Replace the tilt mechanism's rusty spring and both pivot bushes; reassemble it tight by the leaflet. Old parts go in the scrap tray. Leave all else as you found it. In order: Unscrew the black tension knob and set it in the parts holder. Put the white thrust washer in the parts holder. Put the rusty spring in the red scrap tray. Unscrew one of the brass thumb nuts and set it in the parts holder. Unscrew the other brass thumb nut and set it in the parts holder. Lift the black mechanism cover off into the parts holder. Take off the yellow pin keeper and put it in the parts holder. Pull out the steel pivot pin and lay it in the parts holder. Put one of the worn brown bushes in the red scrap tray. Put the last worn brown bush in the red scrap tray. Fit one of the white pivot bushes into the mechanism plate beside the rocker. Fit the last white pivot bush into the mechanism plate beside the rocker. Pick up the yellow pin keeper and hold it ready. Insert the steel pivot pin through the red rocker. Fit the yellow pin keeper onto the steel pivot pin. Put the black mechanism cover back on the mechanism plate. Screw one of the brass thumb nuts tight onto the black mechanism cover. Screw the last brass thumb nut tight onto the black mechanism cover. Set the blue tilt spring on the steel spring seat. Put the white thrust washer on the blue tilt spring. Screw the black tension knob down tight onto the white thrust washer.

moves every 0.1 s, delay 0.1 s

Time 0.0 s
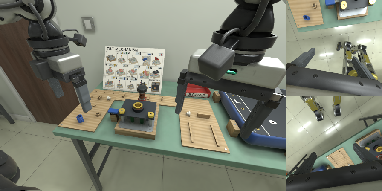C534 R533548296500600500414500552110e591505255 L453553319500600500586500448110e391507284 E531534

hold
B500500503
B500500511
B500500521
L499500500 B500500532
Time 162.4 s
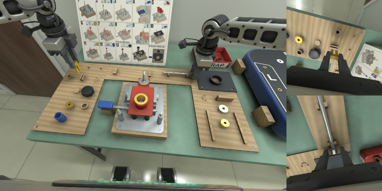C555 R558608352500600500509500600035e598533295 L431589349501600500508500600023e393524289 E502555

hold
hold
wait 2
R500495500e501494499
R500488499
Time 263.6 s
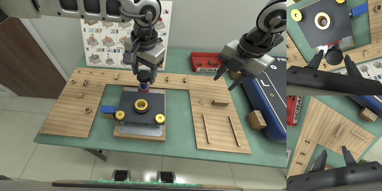C555 R570585321500600500559500420045e621529270 L501585328500600500409500543062e433515308 E502555

L500501499500444500500
L500500500500443500500
L500499500500443500500
L500500500500451500460e503493499
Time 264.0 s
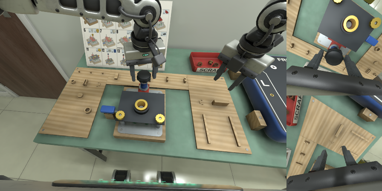C555 R570585321500600500559500420045e621529270 L501585328500600500408500461062e434514308 E502555

L500500500500490500460
L500500500500531500460
L500500500500552500490
L500500500500557500490
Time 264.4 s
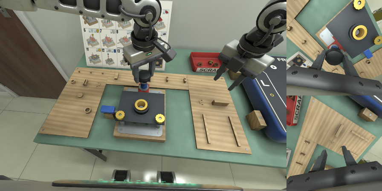C555 R570585321500600500559500420045e621529270 L501585328500600500407500464049e434514308 E502555

L500500500500557500490
L500500500500557500500
L500500500500557500500
L500500500500557500500e499501500
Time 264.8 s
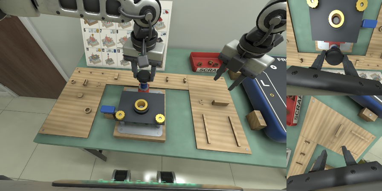C555 R570585321500600500559500420045e621529270 L501585328500600500411500545049e433517308 E502555

L500500500500557500500
L500500500500557501500
L500500500500557501500
L500500500500557500500
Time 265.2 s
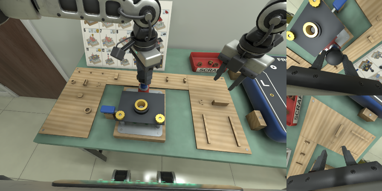C555 R570585321500600500559500420045e621529270 L501585328500600500474500597049e433518309 E502555

L500500500500557500500
L500500500500557500500
L500500500499557500500
L500500500499556500500
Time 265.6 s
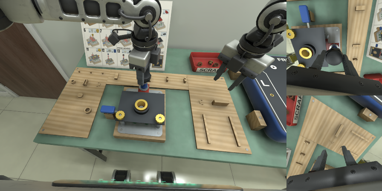C555 R570585321500600500559500420045e621529270 L501585328500600500555500584049e432521309 E502555

L500500500500556500500
L500500500500557500500e500500500
L500500500500557501500
L500500500500557501500
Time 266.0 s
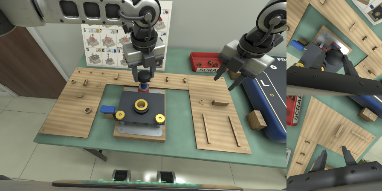C555 R570585321500600500559500420045e621529270 L501585328500600500599499516049e432521309 E502555

L500500500500557501500
L500500500500557501500
L500500500500557501500
L500500500500553501500
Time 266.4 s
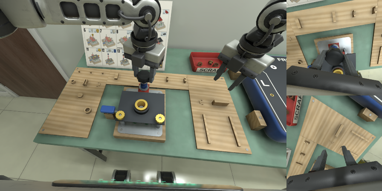C555 R570585321500600500559500420045e621529270 L501585328500600500578500437049e432523309 E502555

L500500500500534500500
hold
hold
hold
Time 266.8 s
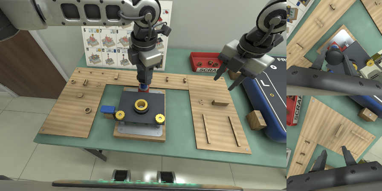C555 R570585321500600500559500420045e621529270 L501585328500600500547500412049e432524309 E502555

L500500500500477500512
L500500500500454500500e502494500
L500500500500444500500
L500500500500443500500
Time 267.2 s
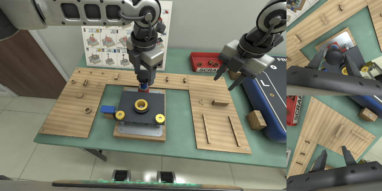C555 R570585321500600500559500420045e621529270 L501585328500600500579500439061e432522309 E502555

L500500500500443500500
L500500500500443500500
L500500500500443500500
L500500500500443500500
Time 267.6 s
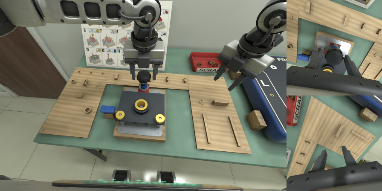C555 R570585321500600500559500420045e621529270 L501585328500600500598500519061e432522309 E502555

L500500500500443500500
L500500500500444500500e502495500
L500500500500444500500
L500500500501443500500
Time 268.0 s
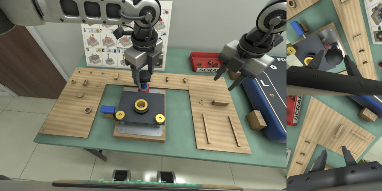C555 R570585321500600500559500420045e621529270 L501585328500600500552500585061e432520309 E502555

L500500500500443500500
L500500500500443500500
L500500500500443500500e501493499
L500500500500444500500
